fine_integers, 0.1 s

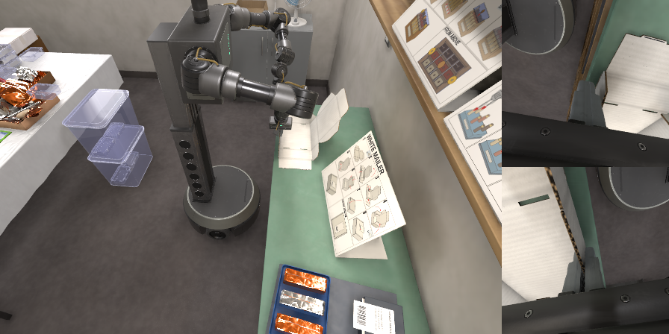R 386 -32 36, 1 25 -97, -100 3 0, 2. L 368 176 47, 0 -34 -94, 100 -2 1, 0. Base. Camera 339 -1091 978, -7 65 -75, 100 8 -2
38570,-3203,3607,-20555,21162,2535,243,36753,17626,4706,20586,20063,-3552,0,0,0,0

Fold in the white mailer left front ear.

38605,-3270,3492,-20595,21188,2608,33,40223,15881,4777,20577,20071,-3559,46,4,0,-4
